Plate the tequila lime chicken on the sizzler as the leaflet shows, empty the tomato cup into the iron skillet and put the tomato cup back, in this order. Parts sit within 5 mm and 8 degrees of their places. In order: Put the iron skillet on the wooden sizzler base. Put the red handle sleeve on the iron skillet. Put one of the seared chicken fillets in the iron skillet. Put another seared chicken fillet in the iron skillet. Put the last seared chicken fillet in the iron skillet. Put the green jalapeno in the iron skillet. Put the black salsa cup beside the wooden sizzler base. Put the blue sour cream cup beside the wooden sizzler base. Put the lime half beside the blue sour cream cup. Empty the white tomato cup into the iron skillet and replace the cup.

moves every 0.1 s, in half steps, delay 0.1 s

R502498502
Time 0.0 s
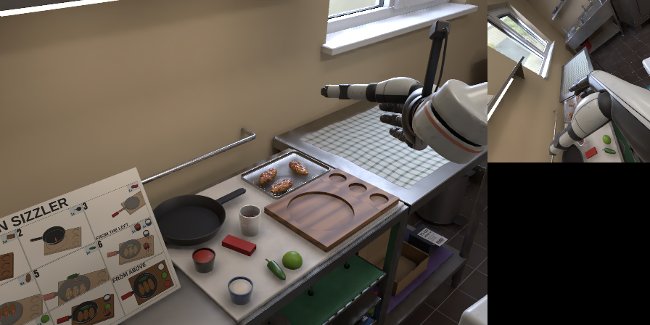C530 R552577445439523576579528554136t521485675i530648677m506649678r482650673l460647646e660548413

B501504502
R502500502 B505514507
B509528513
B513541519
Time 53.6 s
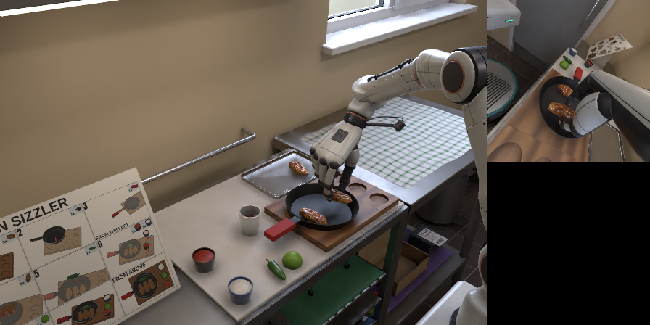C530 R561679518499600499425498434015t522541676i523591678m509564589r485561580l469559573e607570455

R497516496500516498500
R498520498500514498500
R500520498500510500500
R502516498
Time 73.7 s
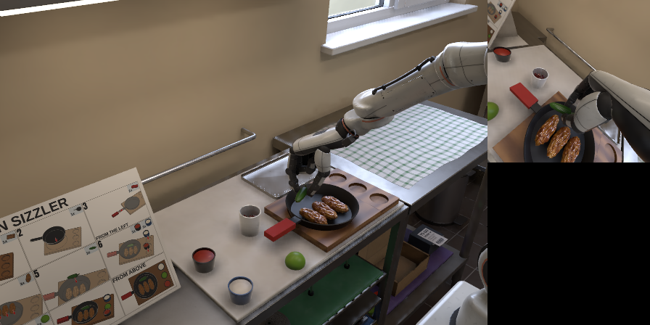C530 R541672515492599491418498557004t518550676i523588677m509564589r486561579l469560572e610553426

R530514556502532500500
R524522544502528498500
R516526532502520498500
R507520519504512497500
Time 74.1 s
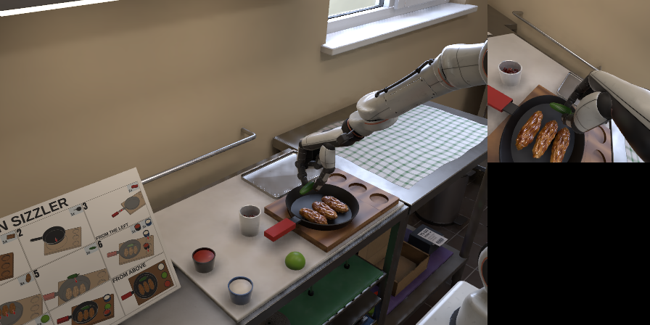C530 R546676525490599493431499572004t518550676i523588677m509564589r486561579l469560572e609554430

R503510506
hold
hold
hold
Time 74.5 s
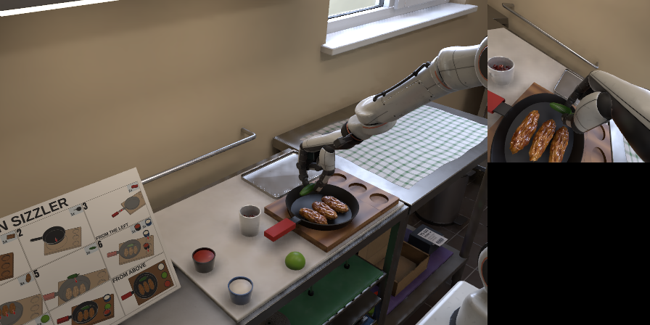C530 R546677526491599494432498573004t518550676i523588677m509564589r486561579l469560572e609555430

hold
hold
R500498498
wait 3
R501504496496502503500
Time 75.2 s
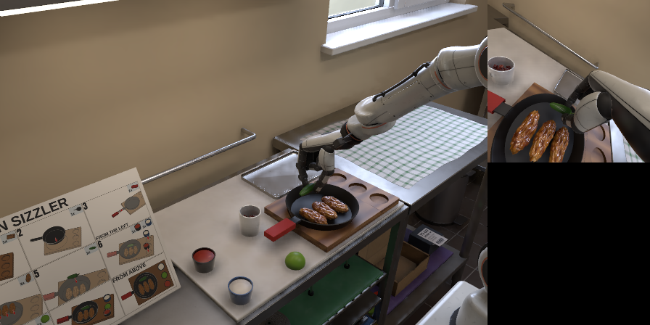C530 R546677526491599494432498573004t518550676i523588677m509564589r486561579l469560572e609555430

R501512492493506505500
R503524493491508508500
R504532497493508507500
R502530498495506505500
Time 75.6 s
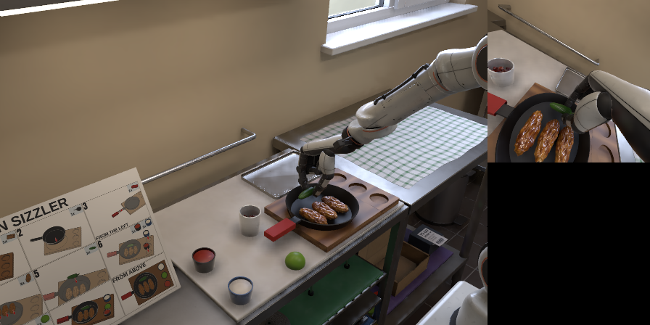C530 R546682525486598489436499577004t518550676i523588677m509564589r486561579l469560572e608556433

R502518498
Rt504526491i504472489
R502502500
hold
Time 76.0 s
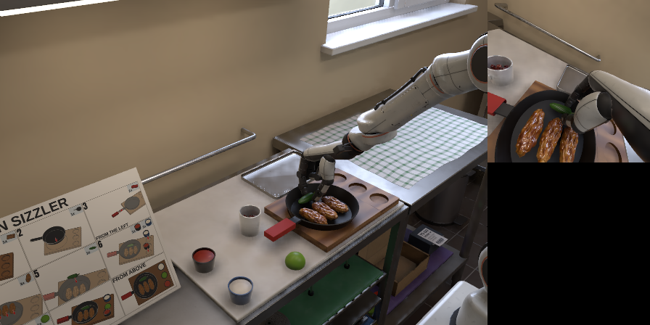C530 R546685525485598489437499577004t518550676i523587677m509564589r486561579l469560572e608557435

hold
R502502500t503521493i502480493
R502502500500500502500t501507498i500493498
R502502500t501500500i500501500
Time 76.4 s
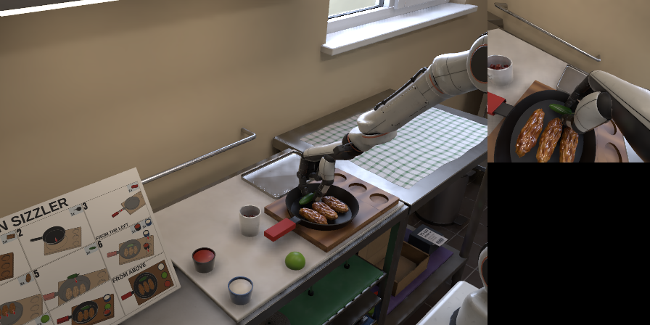C530 R546685524485598489437499577005t517549676i523587677m509564589r486561579l469560572e608557435

Rt501499500i501502500
R500500500t501499500i500502500
Ri500503500
hold
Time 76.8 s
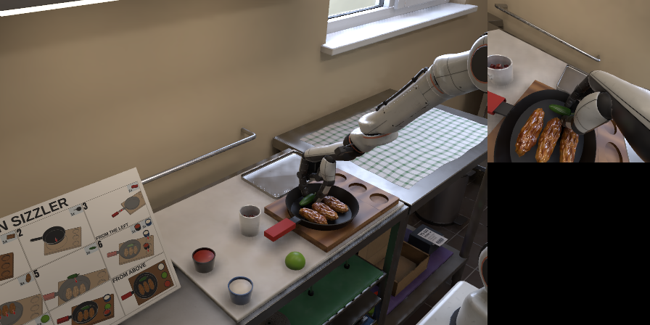C530 R546685524484598489437498577009t517545676i524587677m509564589r486561579l469560572e608557435

Rt501501499i500504500
Rt501502499
Ri500505501
Rt504500500i497509502m500499504r500499503l500499503
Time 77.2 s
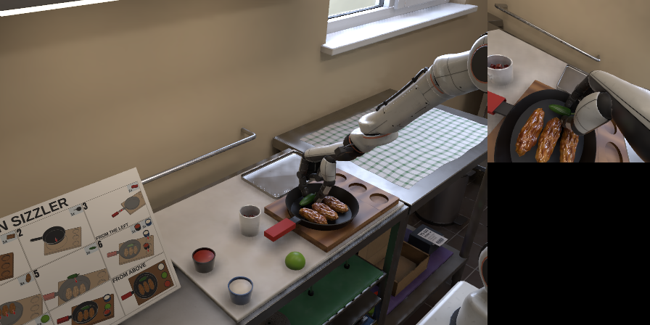C530 R546685524484598489437498577009t517545676i524587676m509564589r486561579l469560572e608557435

Rt505508498i499500500m500498515r500497513l501496511
Rt504518495i500489496m500499510r500498509l502497508
Rt502527491i503477492m500500501r500500501l501500501
Rt502527491i504477492l501501497
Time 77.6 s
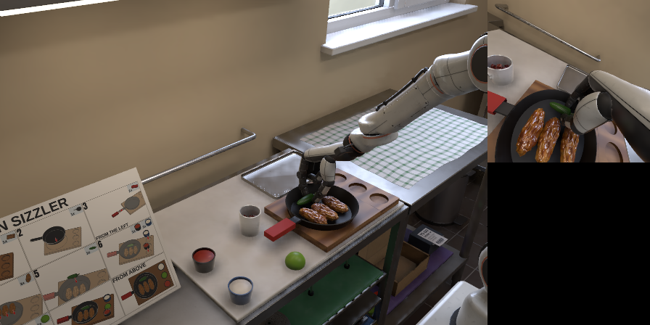C530 R546685524484598489437498577004t520549675i523587676m509562600r486558588l470557580e608557435

R500498502500504500500i504476492m500500496r500501496l501501497
R498494500502508502500t503527491i503476491m500500496r500501496l501501497
R498492498505510505500m500500496l500501497
R500494498505512505500t504520494i502483494m500500496r499501496l500501497
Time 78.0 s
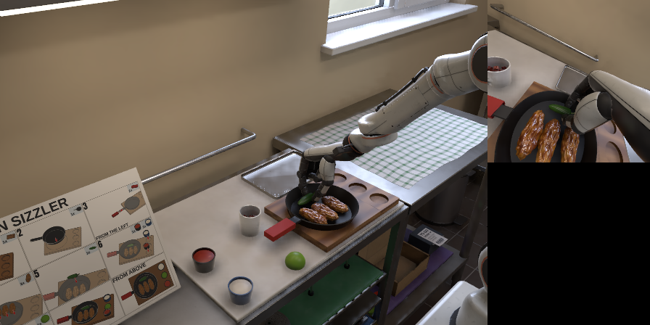C530 R545684525482598492441496580003t518549676i523586676m510562594r486559583l470558575e608556433

R502500498503510504500t504513496i502489497m500500496r499501496l500501497
R500500498502504502500t503510497i501493498m500501496
Rt502508498i500494498r500502498l500501498
Rm500502499
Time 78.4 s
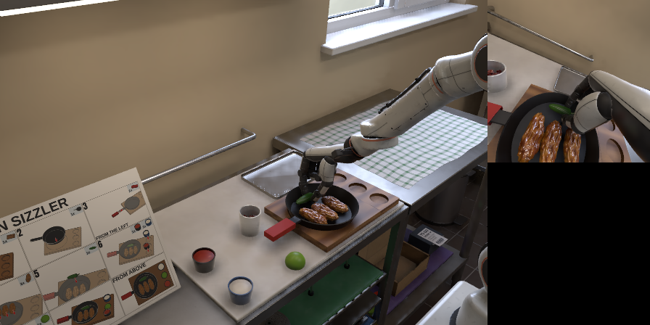C530 R545684525480598494444494583005t518548676i523587677m510563589r486560580l469559572e608555432

Rt501507498
Rt501504499i501497499m499500500r500499500
Rt500501500i501500500m500499500l500500501
Rt500499500i500501500
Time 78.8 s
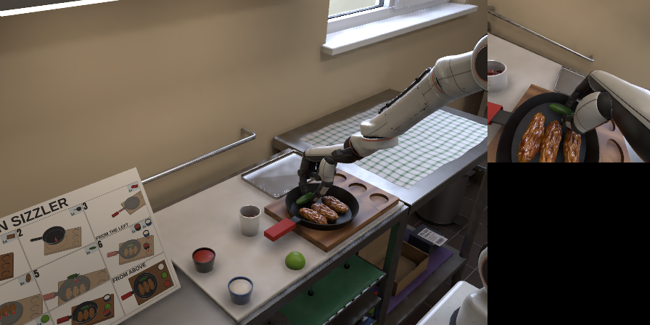C530 R545684525480598494444493583007t518547676i523587677m509564589r486560579l469560572e608555432

Rt500499500i499502500
hold
Ri500502500
hold
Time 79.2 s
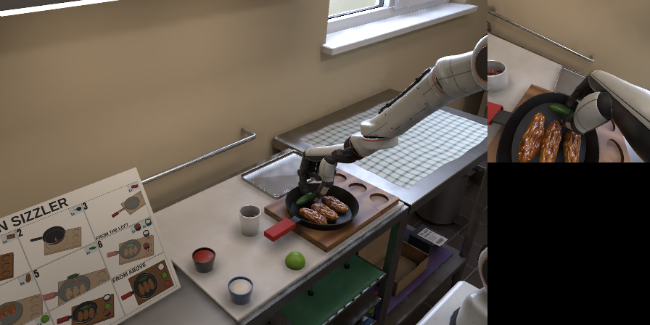C530 R545684525480598494444493583009t518546676i523588677m510563589r486560579l468560572e608555432

Rt501501499
Rt501500499i500503501
Rt501498499i500505501
Ri499506501
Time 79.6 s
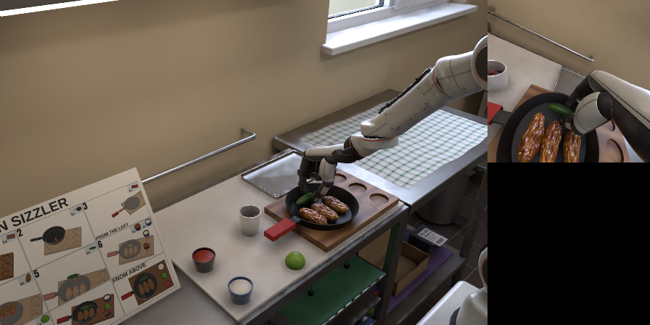C530 R545684525480598494444493583009t519545675i523589677m510563589r486560579l468560572e608555432

R500496498
R500490498t499499501i499505501
R500480500i500505501
R500474502
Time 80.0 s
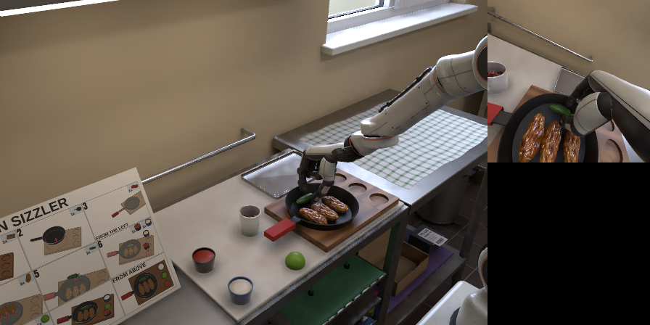C530 R545682525480598494444493583014t518543676i522594678m510563589r486560579l468560572e609555431

R502474500i500499500
R502478498t501497500m500499506r500498503l501497503
R502486498t502497500i499498500m500498510r500497509l501498503
Rt502497500m499499512r500498508l501499506
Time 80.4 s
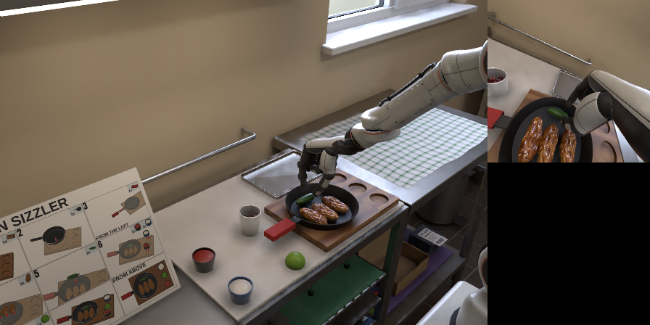C530 R545678525480598494444493583015t519541676i522593678m510562595r486558584l469557575e609554428

Rt502499500m499497506l501499504
Rm500500503r500500503l502497505
Rt501498500i500501500m500501503r500500503l501498504
R505496493498498500500t501493500i500507500m500501503r500500503l501499504
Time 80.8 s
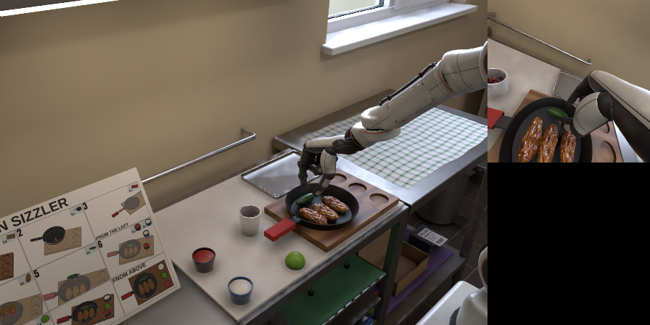C530 R545678525480598494444494583016t521540676i522594678m509561602r486557590l470555581e609554428

R513492483496494503500t500488500i499512500m500501503r500500503
R517490473496492503500t500484500i499515500l500500502
R516494465494492503500t500486500i500513500
R513498459492492503500r500500501l500501501
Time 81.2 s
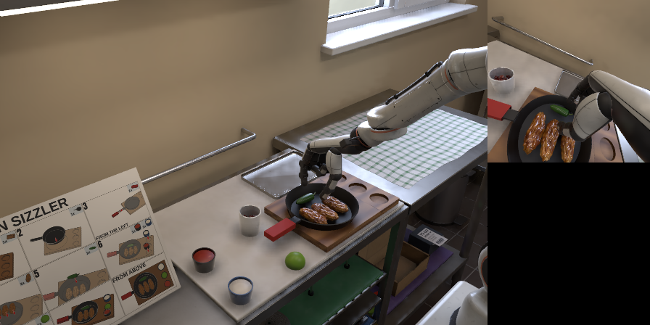C530 R548676519479597490440495580042t521523676i521611678m509561605r486557593l470555584e612553426

R511500457492490503500i500503500
R509500460494490503500
R509504460492492503500
R508504464492492503500
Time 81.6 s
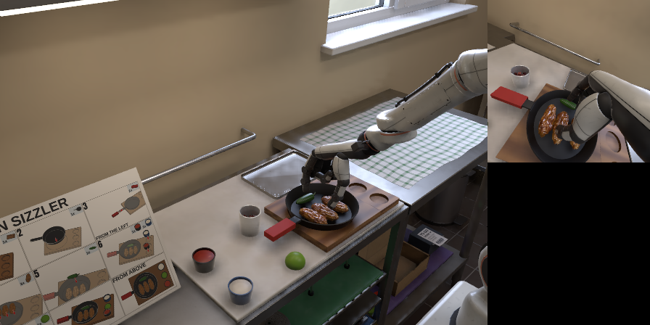C530 R550677510477596485435497576047t521519676i521613678m509562605r486557594l470556585e613551422

R507504470494492501500
R504506479496494501500
R503510485496496501500
R503510491496498501500
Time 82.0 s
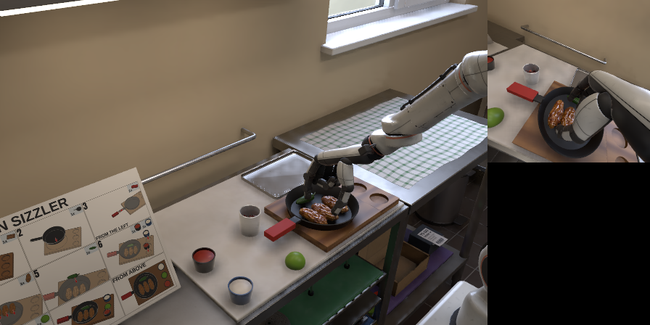C530 R551678505477595481432498573047t521519676i521613678m509562605r486557594l470556585e614551422

R502504498
hold
hold
R500500500
R500512500500498502500
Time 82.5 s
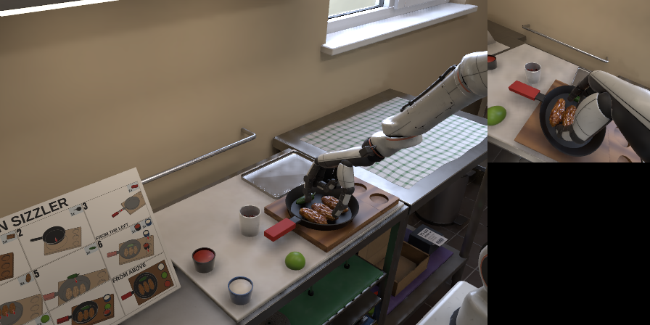C530 R551679505477595480432499573047t521519676i521613678m509562605r486557594l470556585e614552423

R500524500
R500526500
R500520500
R502510500
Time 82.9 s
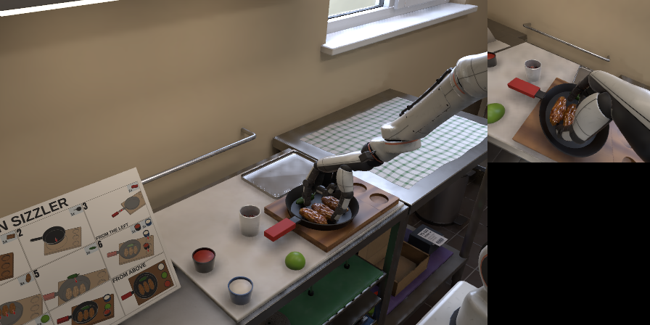C530 R550684505476595479431499572047t521519676i521613678m509562605r486557594l470556585e613553427

R502504502
R503500506
R503500508
R503498506
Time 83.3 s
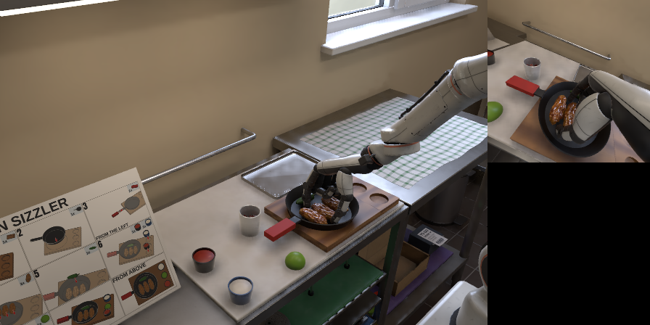C530 R551685506476595479431498572047t521519676i521613678m509562605r486557594l470556585e612553428

R501498504
hold
hold
hold
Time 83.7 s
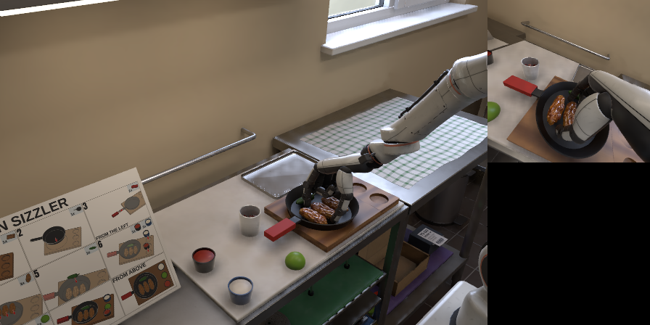C530 R551685507476595479431498572047t521519676i521613678m509562605r486557594l470556585e612554429

R502498500500502500500
R504498501
R504498501500502500500
R504498501500502500500
R502498500500502500500
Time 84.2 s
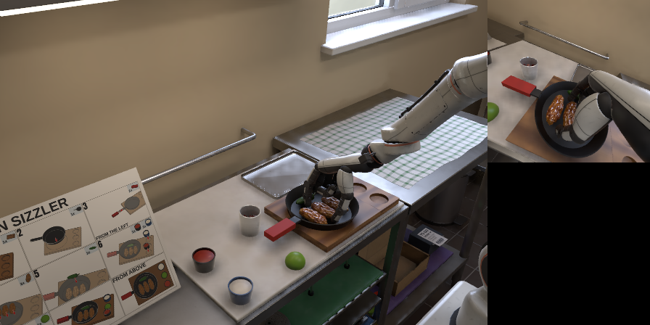C530 R551685508476595480432499574047t521519676i521614678m509562605r486557594l470556585e613553429

hold
hold
R497496496
R497492494
R497480494502500500500
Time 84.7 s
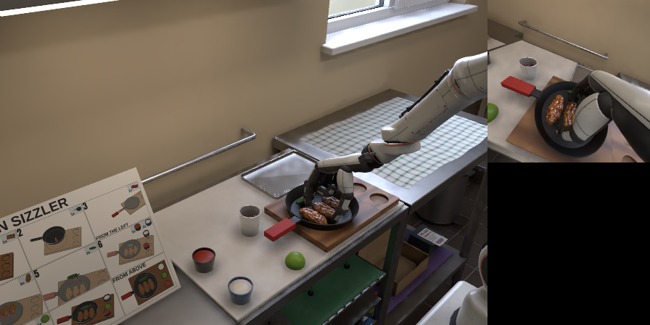C530 R551684507476595480433499574047t521519676i521614678m509562605r486557594l470556585e613553428

R497468494504498501500
R490456490508492501500
R481448483512484498500
R467454475515476493500
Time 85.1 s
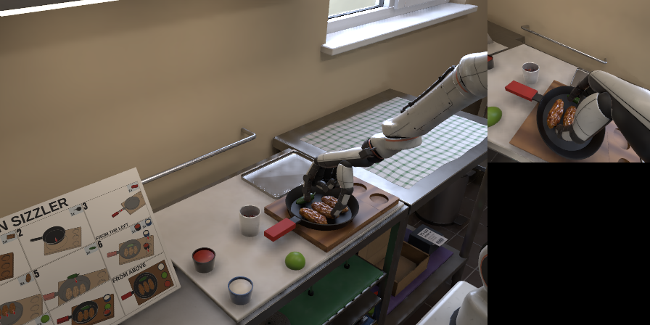C530 R549677506476596483430495571047t521519676i521614678m509562605r486557594l470556585e614551420

R456466469519470493500
R449480466519470493500
R449486462519470495500
R449492462519470495500
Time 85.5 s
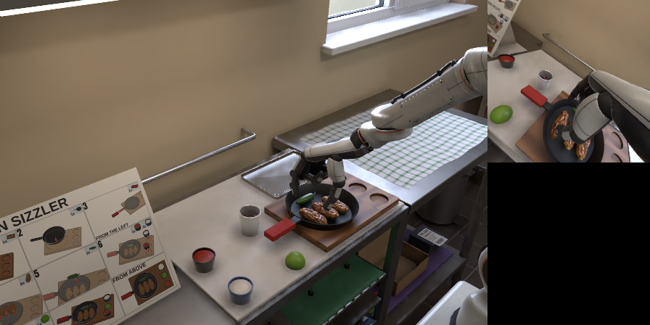C530 R540671500485599493416491553047t521519676i521614678m509562605r486557594l470556585e613550414

R449494462520472497500
R447494465520472497500
R447494465520472497500
R447496463520472498500
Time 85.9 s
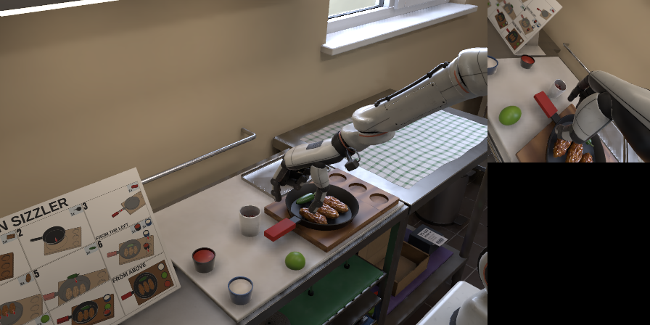C530 R528670492490599506406489531047t521519676i521614678m509562605r486557594l470556585e612549412

R448498460520470498500
R449498462520472500500
R447498463522472500500
R449498462522472500500
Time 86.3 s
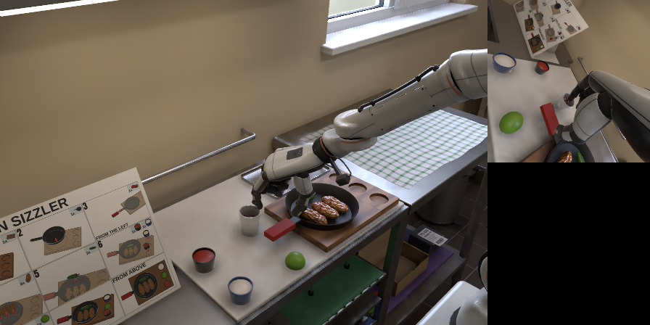C530 R516669485489597520401487508047t521519676i521614678m509562605r486557594l470556585e610549411

R449498462520472500500
R449500462520472500500
R446502461521470502500
R446502461521470502500
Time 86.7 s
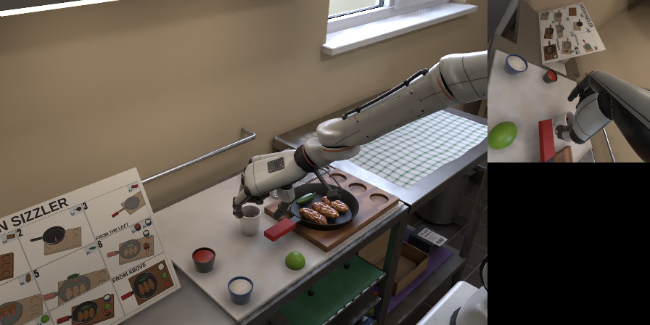C530 R504669477485593534402490484047t521519676i521614678m509562605r486557594l470556585e607550411

R446502461521470502500
R446502461519470503500
R446504459519470505500
R446506459519470507500
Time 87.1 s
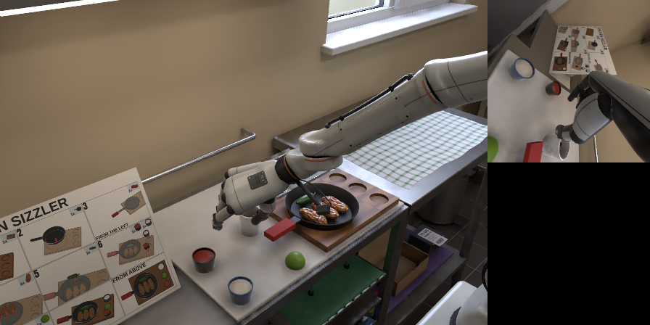C530 R491670469475587544408494461047t521519676i521614678m509562605r486557594l470556585e602551411

R448512460517470505500
R453520466517472505500
R458528469515474505500
R470532477511478504500
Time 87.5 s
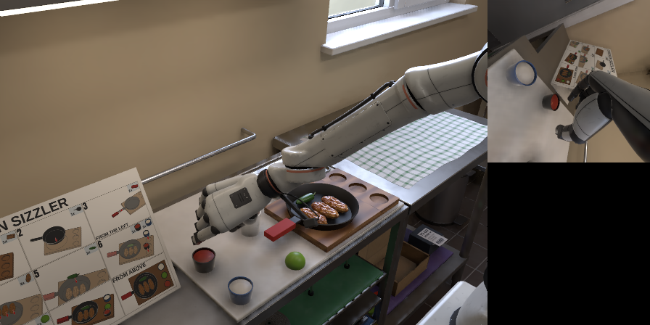C530 R479674461463579549419499442047t521519676i521614678m509562605r486557594l470556585e594553414

R481528485507484503500
R493516493
hold
hold
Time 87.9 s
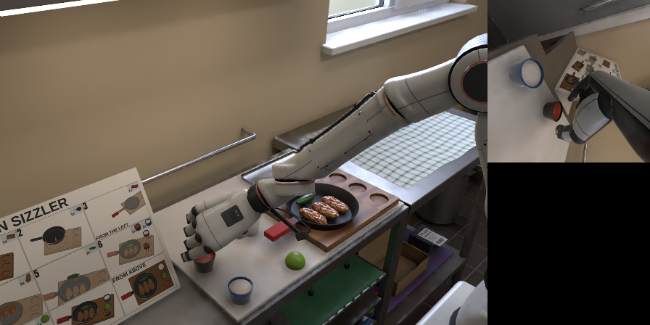C530 R474678458458576549425501434047t521519676i521614678m509562605r486557594l470556585e590555416

hold
hold
hold
R504498501
hold
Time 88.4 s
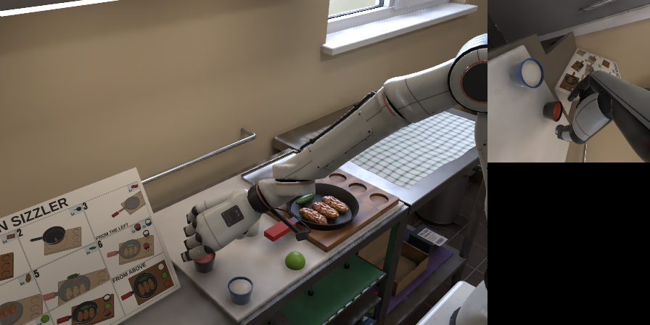C530 R475678458458576549425500434047t521519676i521614678m509562605r486557594l470556585e590555416

hold
hold
R504510501500498500500t500503500i500499500
R506522501t500509500i500493500m500500499r500500499l500500499
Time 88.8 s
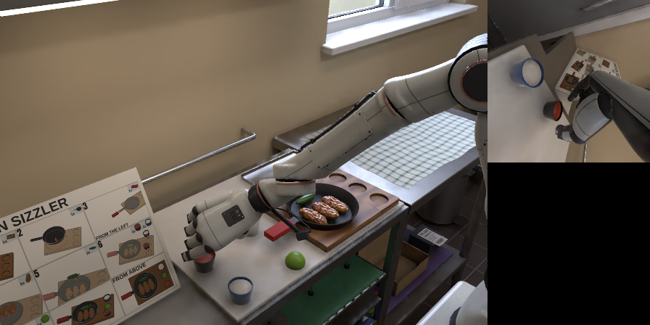C530 R475679458457576548425500434047t521520676i521613678m509562605r486557594l470556585e590555416

R504532501t500503500i500498500m499500501r499500500l501500500
R502532500t500505500i500495500m499500500
R502526500t500499500i500501500m500500501l500500501
R504514499
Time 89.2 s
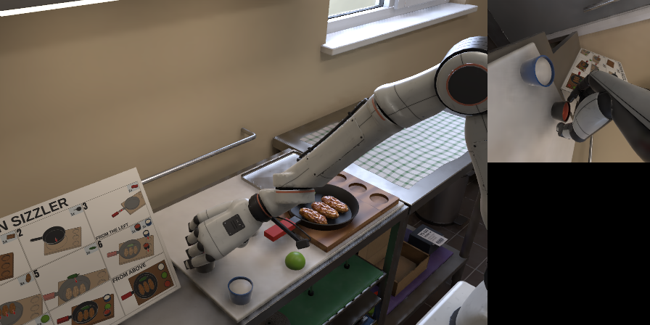C530 R475686459457577548425500434038t521526676i521608678m509561605r485557594l470556585e586557419

R504504499i500501500r501500500
hold
hold
Rt500506500i500494500
Rt500512500i500489500
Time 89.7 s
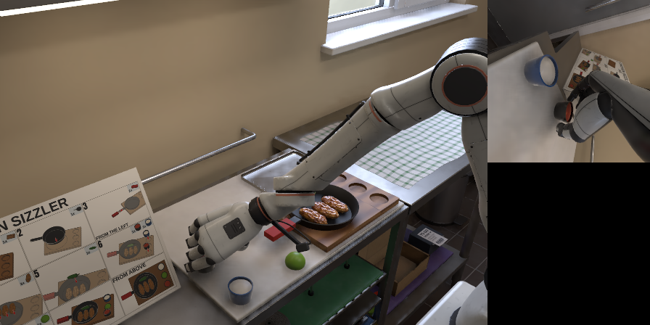C530 R475687459457576548425500434038t521525676i521608678m509561605r486557594l470556585e585558419

Rt500512500i500488500
Rt501506499i501493499m500500499r500500499l500500499
Rt501516497i502483496m500500496r500500496l501500496
Rt502527493i504472492m500499495
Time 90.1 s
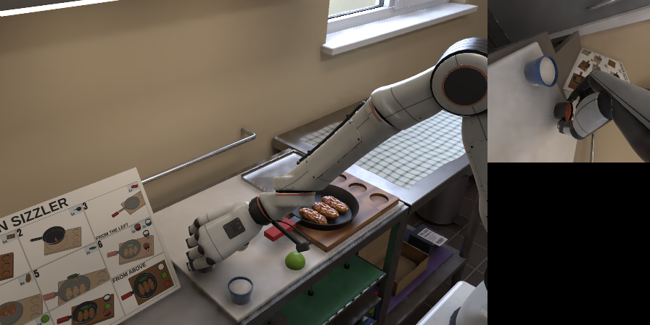C530 R475687459457576548425500434029t522532677i522602678m509562604r486557592l470556583e585558419

R504490499t502529492i504472492m500500495r500500496l501501496
R506476499t503532491i504470491m500500495r499500496l501501496
R513458504500504502500t502531492m500500496r499500496
R526440512500508502500i503469491m500500496r500501496l500501497
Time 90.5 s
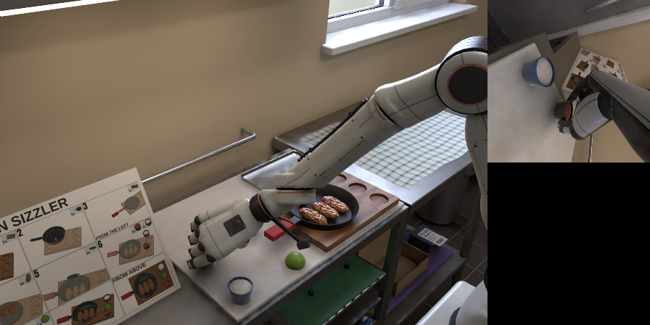C530 R476683459458576549424500435027t522533676i522601678m509561597r486557587l470557578e589556417

R545436523500510500500m500500496r500501496l500501497
R563442536500510498500m500500496r500501496l500501497
R579456547500512498500m500501496r500501496l500501497
R586472552500512500500
